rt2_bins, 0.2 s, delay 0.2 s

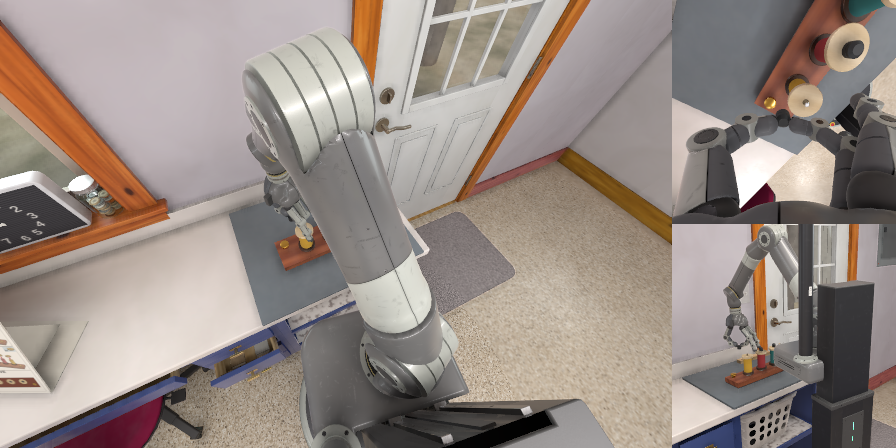R 524 150 981, -4 -4 -100, -74 -67 5, 13, tips 0 -20 158, 30 95 176, 0 16 161, -30 94 176. Base. Head -15 56. Camera 9 138 1662, 55 -14 -82, -25 -97 0

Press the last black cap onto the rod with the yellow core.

0 123 124 122 128 128 127 255 128 128 128 128 128 128 128 128 128 128 128 128 128 128 128 128 128
